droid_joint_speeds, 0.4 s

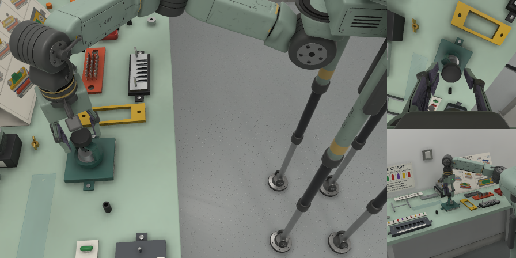R joints 9 106 -80 74 -77 104 -53, 737 286 112, 0 0 -100, -86 -51 0, 56. Torso joints 619. Base. Camera 469 709 759, 4 -58 -82, -100 -7 0

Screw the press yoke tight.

[0.00, -0.02, 0.03, 0.00, -0.03, 0.02, -1.05, 0.89, 0.000, 0.000, 0.000, 0.000]
